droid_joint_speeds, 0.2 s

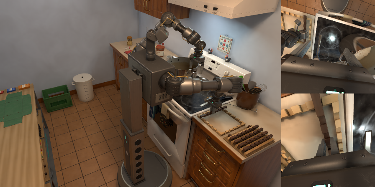R joints 91 29 -116 98 -65 -3 159, 511 -235 955, -1 0 -100, 2 100 0, 15. L joints 142 -8 -125 96 -39 47 -160, 457 -31 1271, 0 0 -100, 0 100 0, 110. Torso joints 866. Base. Camera -607 -1103 2000, 39 74 -55, 88 -47 -1

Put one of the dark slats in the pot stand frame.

[-0.02, 0.01, -0.01, -0.02, 0.02, -0.02, -0.02, 1.00, 0.00, -0.01, 0.00, -0.01, 0.00, 0.01, 0.00, 0.00, 0.000, 0.000, 0.000, 0.00]
